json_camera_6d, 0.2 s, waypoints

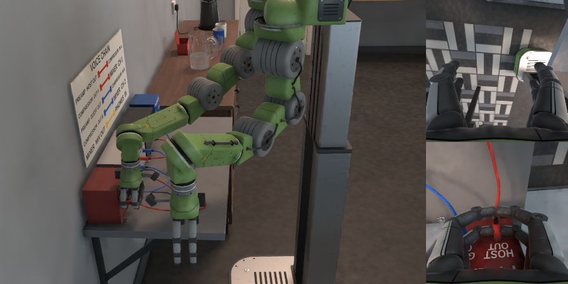R -266 212 1515, -3 89 45, -10 45 -89, 0, tips 19 -8 131, 18 5 130, -18 11 129, -18 -12 129. L -64 241 1123, 3 88 48, 1 -48 88, 126, tips 18 74 147, 18 -74 147, -18 -74 147, -18 74 147. Base. Camera 962, -3 -87 -48
{"right": {"position": [-0.266, 0.212, 1.515], "rotation": [0.994, 0.071, -0.080, -0.103, 0.447, -0.888], "gripper": 0.000, "thumb": [0.019, -0.008, 0.131], "index": [0.018, 0.005, 0.130], "middle": [-0.018, 0.011, 0.129], "ring": [-0.018, -0.012, 0.129]}, "left": {"position": [-0.064, 0.241, 1.123], "rotation": [-1.000, 0.018, 0.023, 0.012, -0.483, 0.875], "gripper": 0.126, "thumb": [0.018, 0.074, 0.147], "index": [0.018, -0.074, 0.147], "middle": [-0.018, -0.074, 0.147], "ring": [-0.018, 0.074, 0.147]}, "base": [0.000, 0.000, 0.000]}

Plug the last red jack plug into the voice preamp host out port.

{"right": {"position": [-0.267, 0.212, 1.515], "rotation": [0.994, 0.072, -0.079, -0.103, 0.447, -0.889], "gripper": 0.002, "thumb": [0.018, -0.014, 0.129], "index": [0.018, 0.012, 0.128], "middle": [-0.018, 0.013, 0.128], "ring": [-0.018, -0.014, 0.128]}, "left": {"position": [-0.064, 0.241, 1.123], "rotation": [-1.000, 0.019, 0.025, 0.012, -0.485, 0.874], "gripper": 0.126, "thumb": [0.018, 0.074, 0.147], "index": [0.018, -0.074, 0.147], "middle": [-0.018, -0.074, 0.147], "ring": [-0.018, 0.074, 0.147]}, "base": [0.000, 0.000, 0.000]}
